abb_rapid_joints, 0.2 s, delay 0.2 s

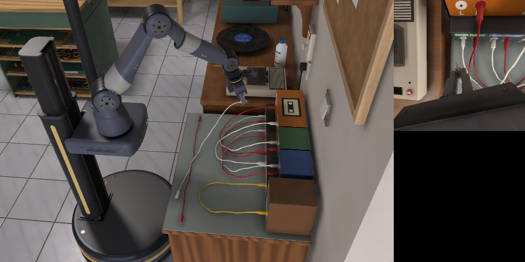R joints -19 45 78 0 39 0, 597 189 127, 28 10 -95, 33 -95 0, 12. Torso joints 476. Base. Camera 614 -1123 1154, -13 72 -68, 99 13 -5
MoveAbsJ [-19.4,45.1,78.0,0.0,39.4,0.4], vmax, fine, tool0;
g_MoveTo 11.7;
Set_torso [476.1];
Set_base [0.0,0.0,0.0];

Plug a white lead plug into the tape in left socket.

MoveAbsJ [-18.9,57.2,54.3,-6.9,51.4,21.4], vmax, fine, tool0;
g_MoveTo 0.0;
Set_base [0.2,0.0,0.0];
